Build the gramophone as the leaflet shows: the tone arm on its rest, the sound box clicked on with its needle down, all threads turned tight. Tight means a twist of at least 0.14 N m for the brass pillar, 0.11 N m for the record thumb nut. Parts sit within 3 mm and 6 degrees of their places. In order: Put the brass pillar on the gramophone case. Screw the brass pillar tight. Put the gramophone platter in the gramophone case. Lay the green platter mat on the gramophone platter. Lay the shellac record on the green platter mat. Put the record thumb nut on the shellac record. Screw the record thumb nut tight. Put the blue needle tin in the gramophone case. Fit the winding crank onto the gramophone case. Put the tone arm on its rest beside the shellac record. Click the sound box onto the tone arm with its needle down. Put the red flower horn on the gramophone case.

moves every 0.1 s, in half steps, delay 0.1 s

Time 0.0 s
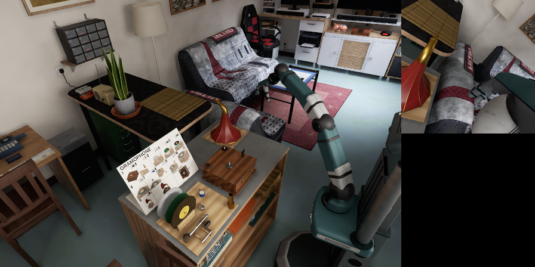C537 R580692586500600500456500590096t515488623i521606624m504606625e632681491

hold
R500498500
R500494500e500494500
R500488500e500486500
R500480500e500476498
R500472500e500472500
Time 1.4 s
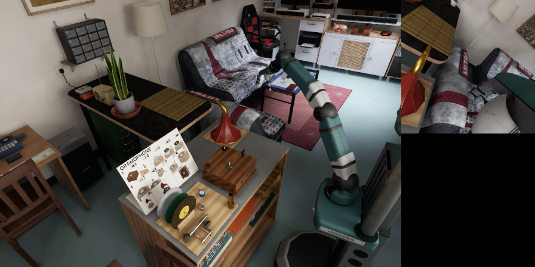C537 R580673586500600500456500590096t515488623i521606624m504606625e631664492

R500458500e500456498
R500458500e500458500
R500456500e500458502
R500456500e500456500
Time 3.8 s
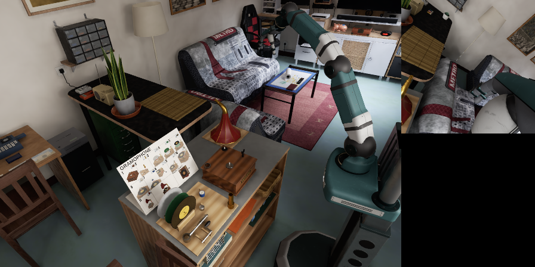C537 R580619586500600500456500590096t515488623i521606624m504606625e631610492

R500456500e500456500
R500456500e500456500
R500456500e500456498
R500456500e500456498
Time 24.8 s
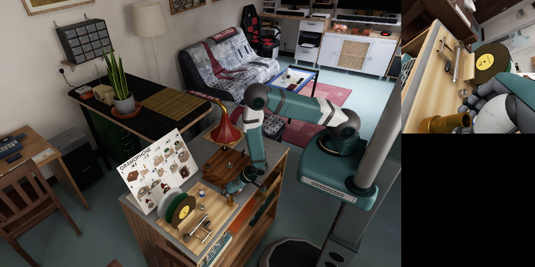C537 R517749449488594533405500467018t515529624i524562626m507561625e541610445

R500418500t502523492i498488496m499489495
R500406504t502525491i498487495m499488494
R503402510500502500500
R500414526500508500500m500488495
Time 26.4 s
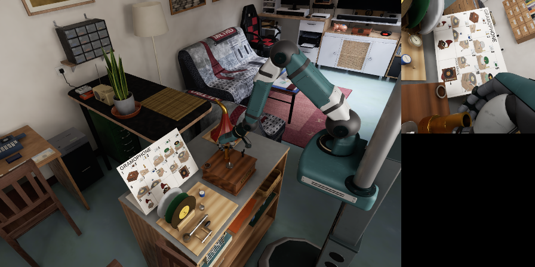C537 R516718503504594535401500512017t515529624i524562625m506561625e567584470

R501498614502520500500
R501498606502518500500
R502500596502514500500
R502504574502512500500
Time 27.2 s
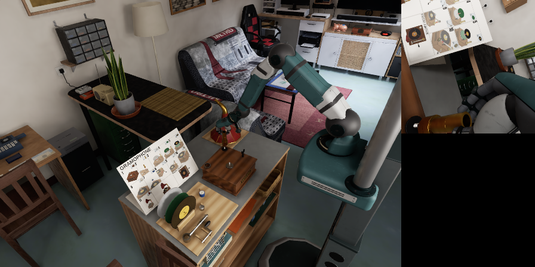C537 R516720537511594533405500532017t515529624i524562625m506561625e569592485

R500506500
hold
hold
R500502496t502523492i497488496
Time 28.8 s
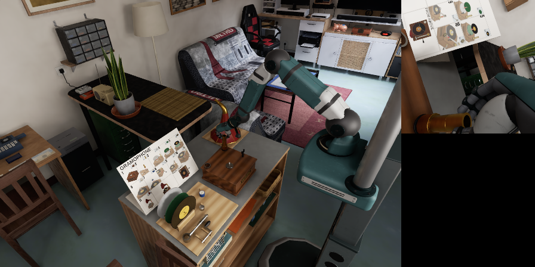C537 R516728537511594533405500532018t515529624i524562625m506561625e567598487

R502498504488514505500
R502498506479528510500
R503498508471540514500
R503498508469548519500
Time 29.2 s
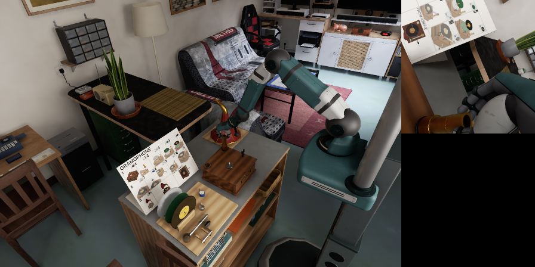C537 R516728537511596524409499542017t515529624i524561625m506561625e567598488

R505498508470552521500
R507498507472554524500
R506500505474554528500
R508500503477554532500
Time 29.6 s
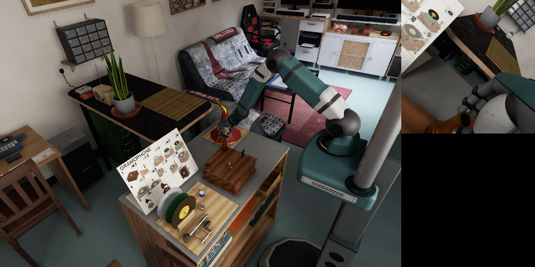C537 R516727538500600500430500572017t515529624i524561625m506561625e569598489

R508500501479554534500
R508502501481552536500
R508504499483550540500
R508504497488544543500
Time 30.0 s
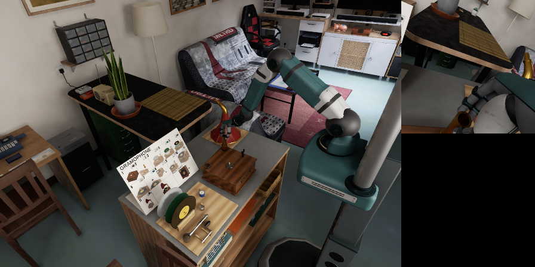C537 R517727538473596490463499593018t515528624i524562625m506561625e570598491

R508506497489540541500t503514496i498494498m500493497
R506506498493528533500t501505499i499498499m500497499
R502504498496518522500t501499500i500501500m500501500
Rt501497500i501503500m500503500
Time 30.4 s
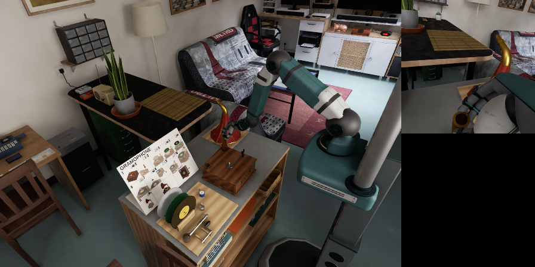C537 R518728538445584495490500599019t514528624i524562625m506561625e570601493

R500502498500502504500t501495500i500504500m500505500
Rt501486500i500516500m500517500
Rt501489500i500513500
Rt500493500i500509500m500510500
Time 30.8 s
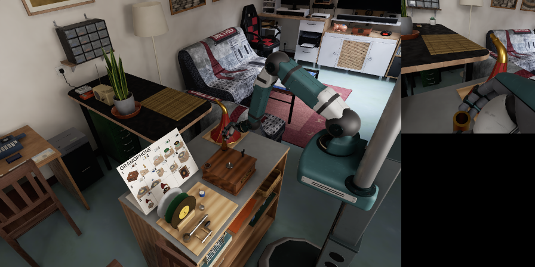C537 R518728538441581496494500600032t515521624i524569626m507569625e569603494

Rt500499500
R498500500500498498500
R498500500501494492500
R498498500505486484500
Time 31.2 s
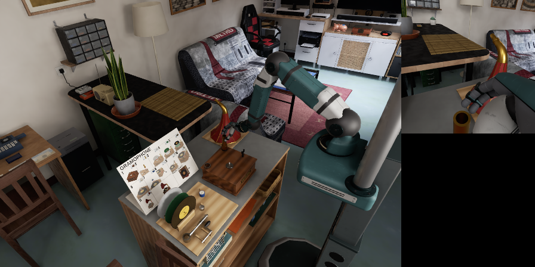C537 R517728538441581496493500600048t515515624i524578626m507579625e569603493

R494496500512472471500
R490496501516456456500
R488496501519442444500
R488496499519430438500
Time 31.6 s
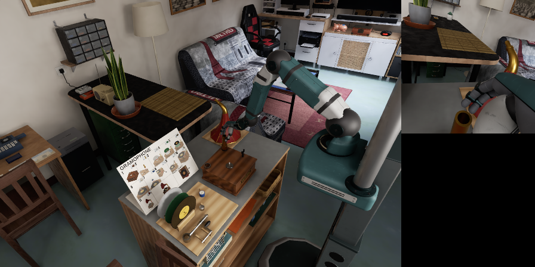C537 R517728538460591493474496596048t515515624i524578626m507579625e570600492

R486496497519422436500
R486498497517416438500
R488500495515412443500
R489502493514410447500
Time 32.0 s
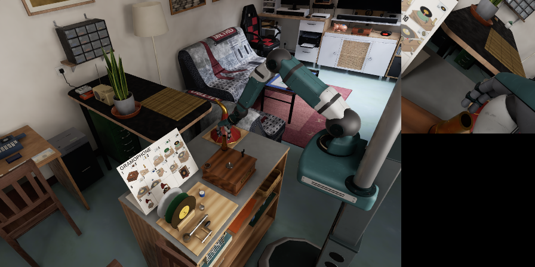C537 R516728538507600497427507568048t515515624i524578626m507579625e568598489

R491504493510408449500
R493504493508406453500
R495504492507404457500
R499504492507404463500t500501500m500499501
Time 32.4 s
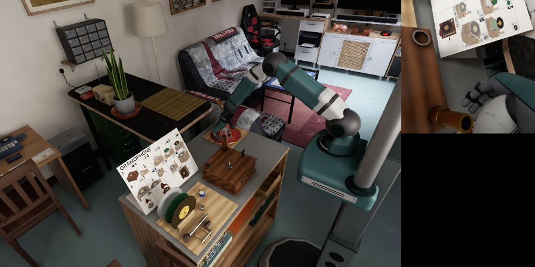C537 R516728537537590521407536512048t515515624i524578626m507579625e564602488

R501504492507402467500
R505504492506400471500t500501500i500499500m500500501
R507504493506400475500m500499500
R508504495504400478500t500501500
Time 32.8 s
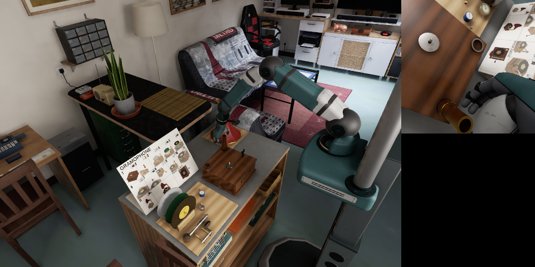C537 R516729537532580551432557454047t515516624i524578626m507578626e562604487

R510504497502402480500
R510504499501402482500t500501500i500499500m500499500
R510504503499402484500
R508502503497406484500t500501500
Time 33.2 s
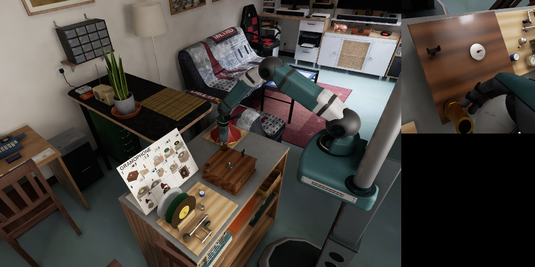C537 R516729537500576565487565425046t515517624i524577626m506577626e561604487

R508502505497414488500m500499500
R506502505495428490500
R504500504496450494500
R502500502498468496500
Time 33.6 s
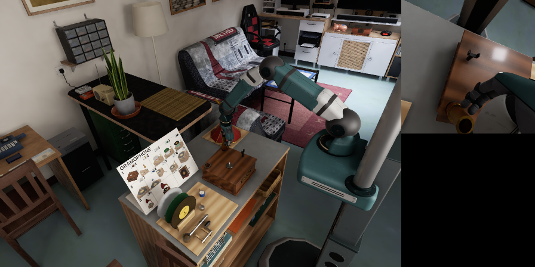C537 R517730537469579553538562431044t515517624i524576626m506576626e562605488

hold
R500500500500496500500
hold
hold
Rt500505500i500494500m500494500
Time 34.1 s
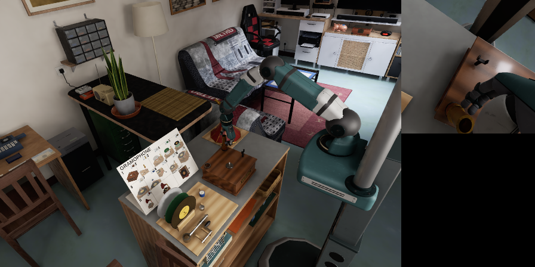C537 R517730537463580548549560437044t515517624i524576626m506576626e563605489

R502500502
Ri500494500m500494500
Rt500504500i500494500m500494500
Rt500499500i500494500m500499500
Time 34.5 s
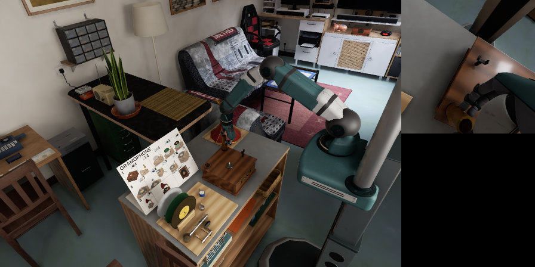C537 R517730537463580548549560437034t515521624i524570626m506571626e563605489

Ri500494500
Rt500505499i499498499m500495498
Rt501514497i499495498m500492497
Rt501512498
Ri499495499
Rt501512498i499494499m500491497
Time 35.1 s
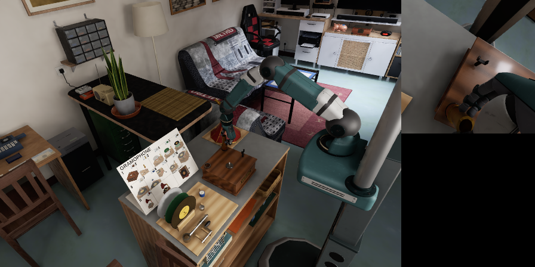C537 R517730537463580547549560437031t515522624i524566625m506571626e563605489

Rm500490497
Rt501513497i499493498
Rt501514497m500489497
Rt501516497i499492498
hold
Rt502518496i498492498m499488496
R498502500500508502500
R498502500500520502500t502519495i498491497m499486495
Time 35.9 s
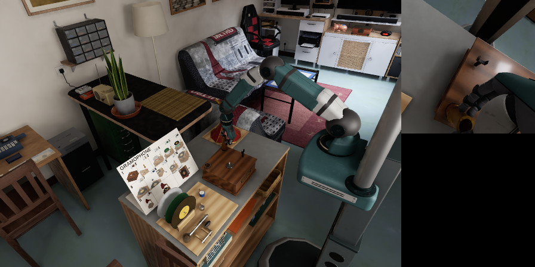C537 R517730537464580547549560436030t515523624i524566625m506571626e563605489

R494502499502544502500
R490502497502572502500
R488500499502594502500
R486500501502606502500
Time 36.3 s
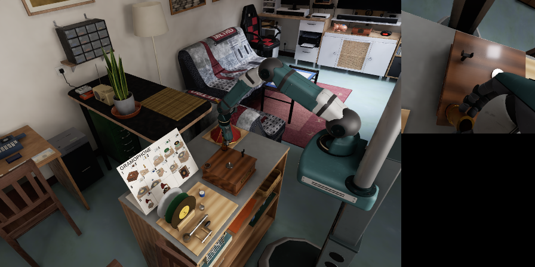C537 R517730537485580558522560423030t515523624i524566625m505570626e561606488

R486502503502612502500
R486502505502614502500
R489500509502614502500
R489500511502616502500t501520495
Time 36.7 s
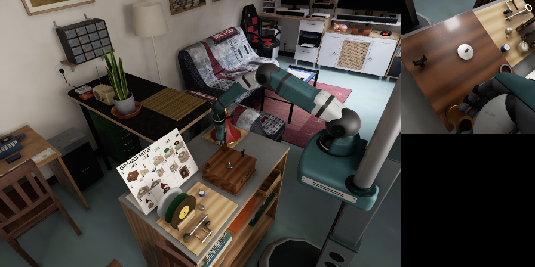C537 R516730537531580551460560431030t516523624i524566625m505570626e559612489

R491502513502618502500
R495500514502620502500
R497500516500620500500
R499500516500620500500
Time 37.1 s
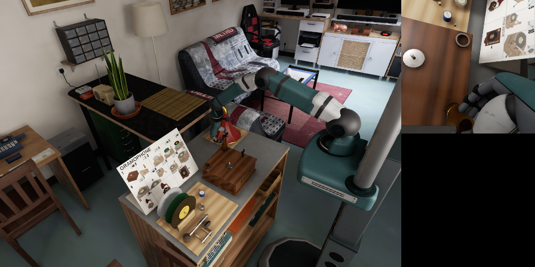C537 R516730537559580511421560486030t516523624i524566625m505570626e559617492

R503500516500622500500
R507500513500620500500
R509500513500620500500t500520495
R511500511500622500500
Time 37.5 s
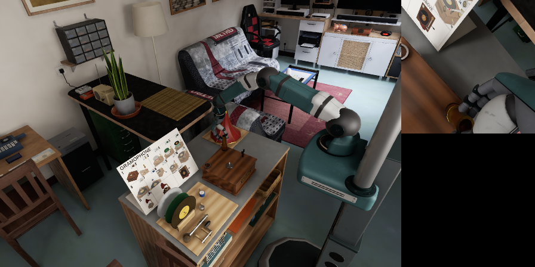C537 R516730538546580462438560551030t516523624i524566625m505569626e561619495

R513500507498620500500
R514500505498620498500
R514500503498618498500
R514500499498616498500
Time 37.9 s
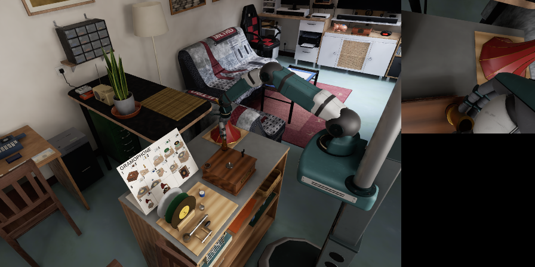C537 R516730539500580440499560580029t515523624i524565625m505569626e565614497

R514500497498614500500
R511500493498612498500
R509500491498610498500
R507500489498608498500
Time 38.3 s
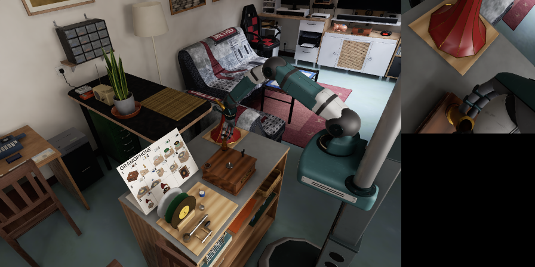C537 R517730539456580459558560555030t515523624i524565625m505569626e567608496

R505500488498608500500
R503500488500608500500
R499500488500604500500
R497500488500600500500
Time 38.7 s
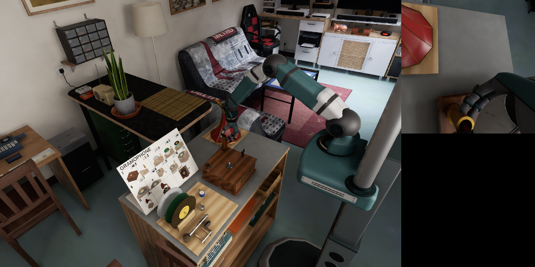C537 R518730538440580501580560499030t514523624i524565625m505569626e567605493

R495500490500584500500t500511498i499496499m501494498
R496500494500558500500t500499500i500499500m500499500
R498500496500534502500t500498500i500502500m500502500
R498500498t500496500i500504500m499504500
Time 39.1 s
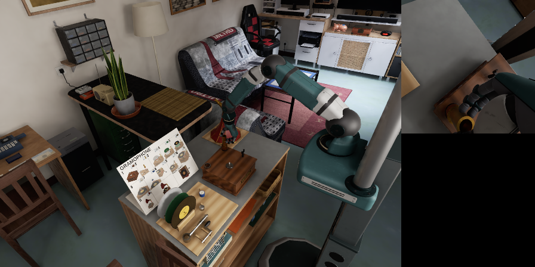C537 R517730537449580531568560458031t514521625i524566625m505570626e564604490

Rt501494500i500509500m500508500
R500500500500500500500t501495500i499510500m501505500
Rt501498500
Ri500502501
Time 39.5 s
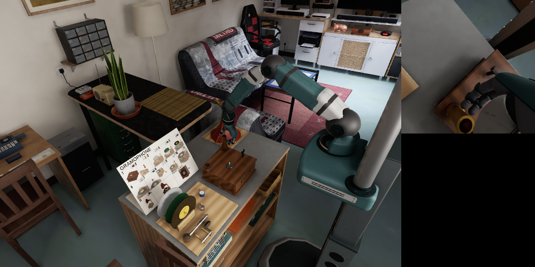C537 R517730537450580533567560456045t515516625i524575625m506576626e564604490

Rt500501500
R500500502500492500500t500501500i500499500
R500502502500480500500t500501500
R502502504500456500500
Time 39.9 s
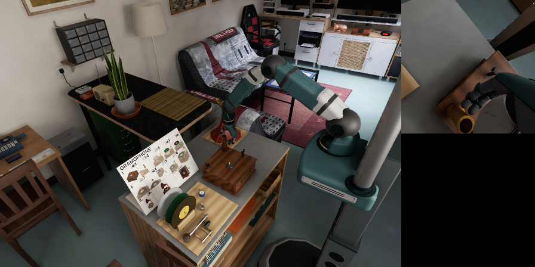C537 R517730537449580531568560459044t515517625i524576626m506576626e564604490

R505502508500430500500
R503500512500410500500
R501500512500400500500
R497498512500394500500
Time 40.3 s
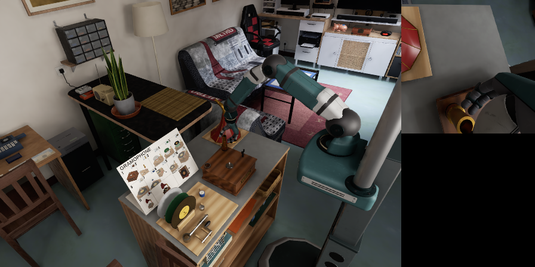C537 R517731538440580501580560499044t515517625i524576625m506576626e566605492

R497500510500392500500
R495500510500390500500
R493500509500388502500
R491500507500388502500
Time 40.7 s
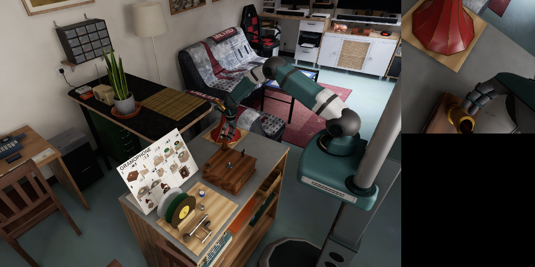C537 R517731539457580458557560556044t515517625i524576625m506576626e567608495

R488500505500388500500
R486500503500386500500
R488500501500382500500
R488500497500382502500
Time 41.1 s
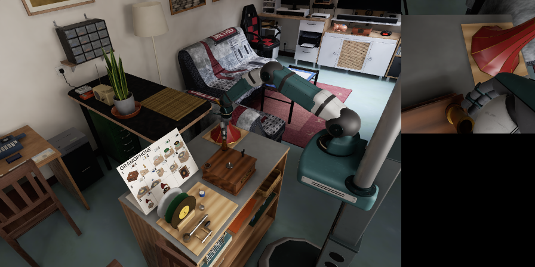C537 R516731539502580439498561580044t515517625i524576625m506576626e566614497

R488498495500382502500
R489500491500380500500
R493500489500380500500
R495500488500380500500
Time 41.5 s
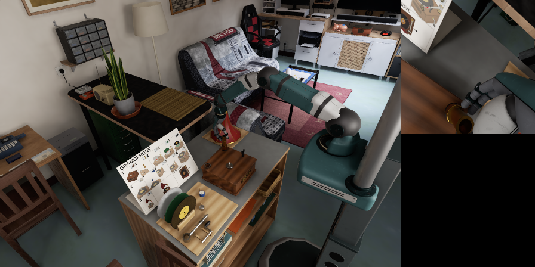C537 R516731538547580462438560550044t515517625i524576625m506576626e562619496

R495498488500380500500
R499500486500378500500
R503500486500378500500
R507500487500380500500
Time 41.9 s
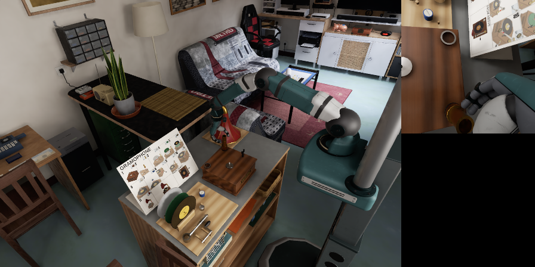C537 R516731537559580512422560485044t515517625i524576625m506576626e559618493

R507500489500382500500
R509500491500384500500
R511500493500386500500
R512500495500386498500
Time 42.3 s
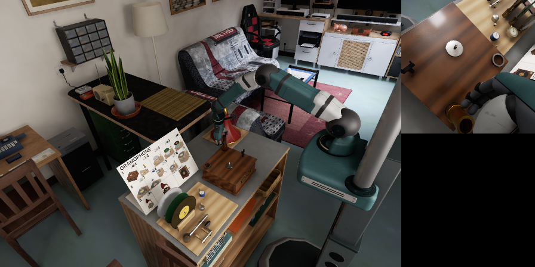C537 R516731537530580552460560431044t515517625i524576625m506576626e559613489

R512498499500388498500
R512500501500392500500
R510500503500398500500
R508500503500414500500t500505500i500495500m500494500
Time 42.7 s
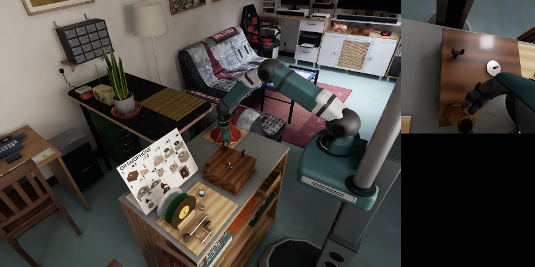C537 R517731537484580558521560423044t515517625i524576625m506576626e561607488

R506500503500440500500
R504500502500466500500t500505500m500494500
R502500500500486500500t500505500i500496500m500494500
Rt500500499i500496500m500499499
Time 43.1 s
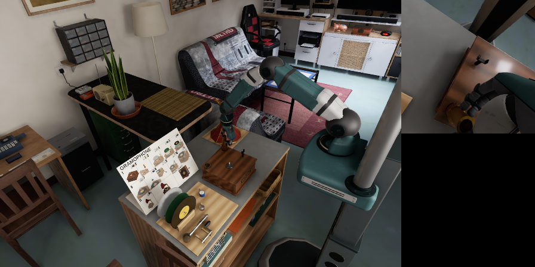C537 R517731537463580548549561437035t515521625i524571625m506571626e563605489

Ri500496500
Ri500496500
Rt500505500i500499500m500497500
R498498500500500500500t501513498i499496499m500494499
Rt501513498
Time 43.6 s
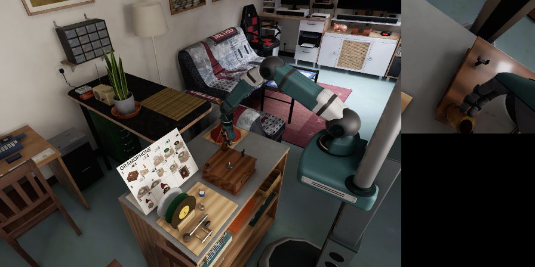C537 R517731537463580548549560437033t515521624i524568626m506570625e563605489

Rt501514497i499495498m500492497
R498500500500508500500t501516496i499493498m500490496
R498500500500522500500t501518496i499492498m500489496
R496500498502544502500t501519495i499492498m500487496
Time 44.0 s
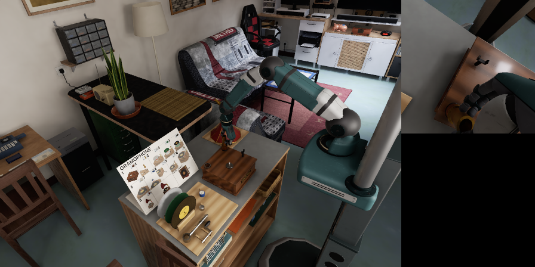C537 R517731537464580548548560436031t515523624i523567625m506571626e562605489

R492500497502572502500
R490500497502594502500
R488500499502604502500t502519495
R486500501502610502500
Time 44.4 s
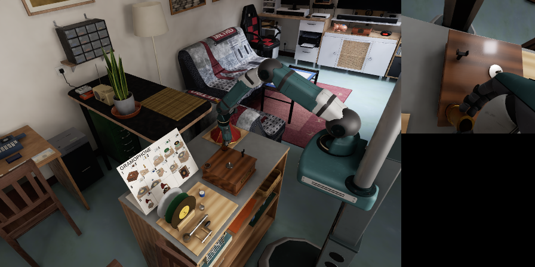C537 R517731537490580559514560421030t515524624i524567625m507571626e560608488

R486500505502614502500
R489500507502616502500
R489500509502616502500
R491500511502618502500
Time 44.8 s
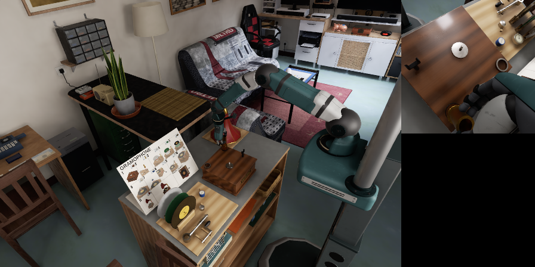C537 R516731537537580548452560436030t515524624i524567625m507571626e558613489

R495500514502620502500
R497500514500620500500
R499500514500620500500
R503500514500620500500
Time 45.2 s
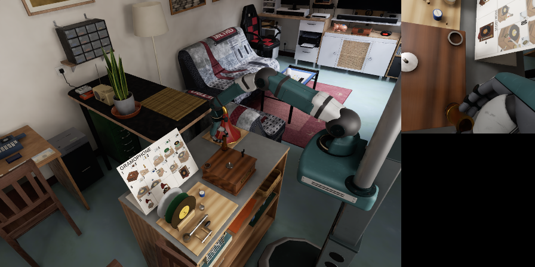C537 R516731538560580504420560494030t516523624i524567625m507571626e559618493

R505500514500620500500
R509500511500622500500
R511500509498622500500
R513500507498620498500
